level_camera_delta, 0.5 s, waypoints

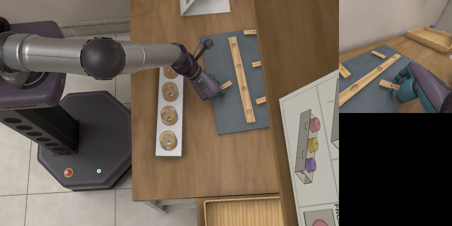R 86 1187 496, 41 88 23, 48 0 -88, 6, tips 16 31 125, 16 59 126, 7 44 66, -9 40 58, -21 40 53. Base. Camera 2010, -8 94 32, 100 8 0

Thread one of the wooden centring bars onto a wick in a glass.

R446445451500516500494t500505498i500494498m500500500r499501500l500500499 B500500500
